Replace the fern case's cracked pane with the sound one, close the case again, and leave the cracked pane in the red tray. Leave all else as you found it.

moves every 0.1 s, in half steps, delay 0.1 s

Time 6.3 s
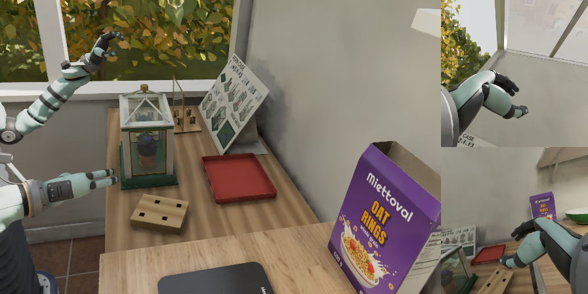C532 R448607386525541588595471486045t513510604i518568605m504568605e360638322 L427577514583473452487575435034t513484605i518438605m503437605e338652495

L498518532472472504500e467506535
L506540528472476516500e470504530
L511554521476480524500e471502528
L513560515480484530500e475500526
L508556509485488529500e480500522
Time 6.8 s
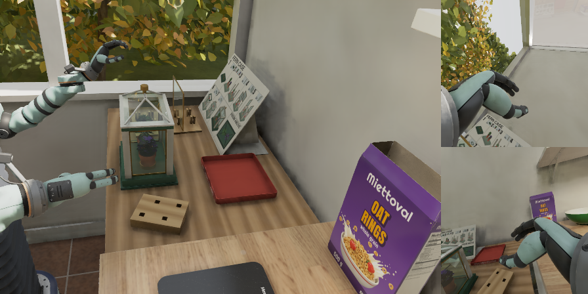C532 R448607386525541588595471486045t513510604i518568605m504568605e360638322 L429587522595475479497556417034t513484605i518438605m503437605e328653505

L505540504491492521500e485500516
L502520501497496510500
L499506502499498504500
hold
hold
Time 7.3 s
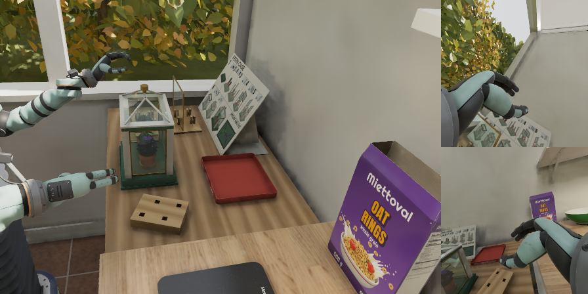C532 R448607386525541588595471486045t513510604i518568605m504568605e360638322 L431596523598487486494551414034t513484605i518438605m503437605e325653508

hold
hold
L497496500
hold
L497496500
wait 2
R500492520 L491494505513502510500
R503486542497498500500 L485490509525504520500
R506478568495496504500 L486492515529506525500
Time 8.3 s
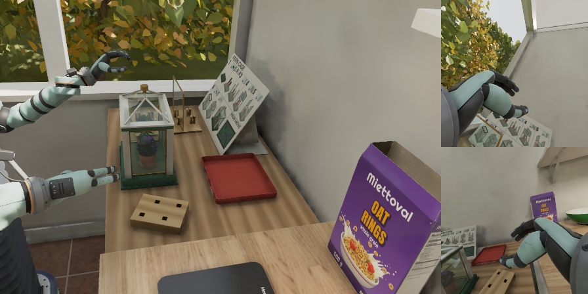C532 R448607389525541588595471486045t513510604i518568605m504568605e362639323 L430595523599493484490556418034t513484605i518438605m503437605e324652512

R508470585495498504500 L489496514528510532500
R507462592495498506500e597494545 L496500512525510540500e473404626
R506458593494498508500 L501502508524510544500
R506456593493498509500 L501498506526510545500
R505456592491498511500 L499494502524510547500
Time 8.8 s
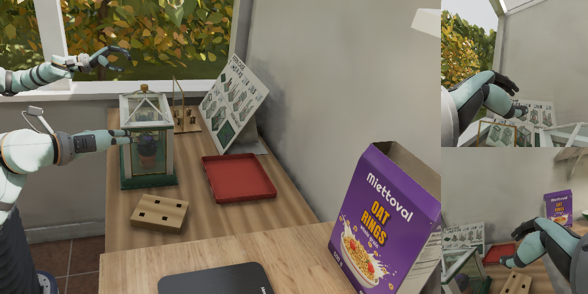C532 R451598414520547586597476490045t513510604i518568605m504568605e385636333 L429597526592532479462567436034t513484605i518438605m503437605e317631543

R502456592489498511500 L499490502524512547500
R501458594485496513500e601434576 L496486502527512546500
R501460597481496515500e595426586 L493484502529510548500
R501462597478496516500e583418592 L489486504528510549500
R501462600475496516500e570412600 L485490506523512548500
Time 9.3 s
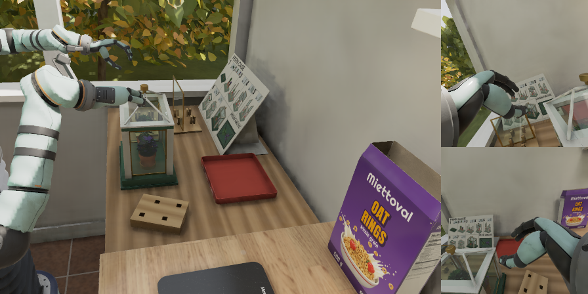C532 R452588440511561579599488495045t513510604i518568605m504568605e414620352 L428596527567573486429557458034t513484605i518438605m503437605e319597559

R501462600474496518500 L484494508519512548500
R501460597474498520500 L483502509516510545500
R498462594477498520500 L484506511511510544500
R495482588482500517500 L484508511508508542500
R495506575489500511500 L485506509505506536500
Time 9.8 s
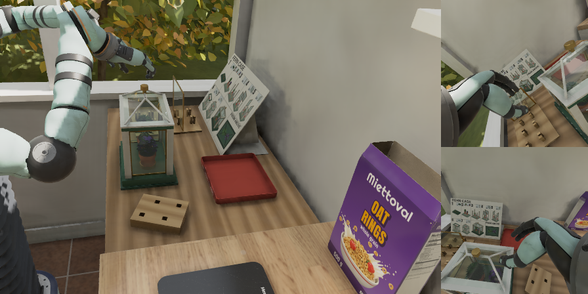C532 R452579467498578562600505498045t513510604i518568605m504568605e428594380 L423598531529596495407526473034t513484605i518438605m503437605e323578560

R493532558 L489502504501504531500
R493548542500500503500 L492498501502504527500
R494546531 L491494498503500522500
R496534522 L491490498502498517500
R497518510 L496490499501498508500
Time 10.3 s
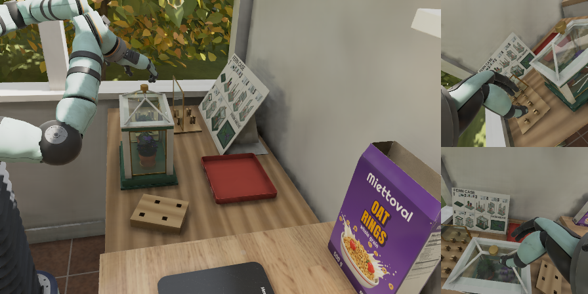C532 R452590481494580559600509497045t513510604i518568605m504568605e426593393 L420599533503600497403502475034t513484605i518438605m503437605e329573559

hold
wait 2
R498496496
hold
R499496494 L499498494
R499496492
